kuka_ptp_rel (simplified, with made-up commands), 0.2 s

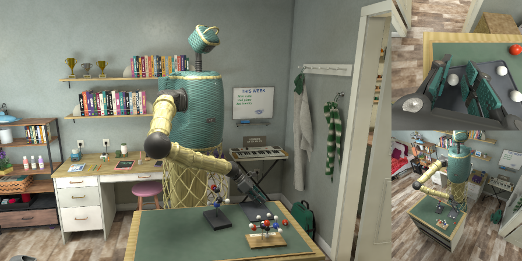R joints 78 30 58 123 7 48 -96, 562 93 47, 46 53 -71, 75 -66 -1, 29. Torso joints 813. Camera 1572 -811 769, -86 44 -25, 46 89 -1

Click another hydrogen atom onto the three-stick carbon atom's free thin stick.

PTP_REL {A1 -0.20, A2 0.09, A3 -0.02, A4 -0.18, A5 -0.21, A6 -0.16, A7 -0.02}
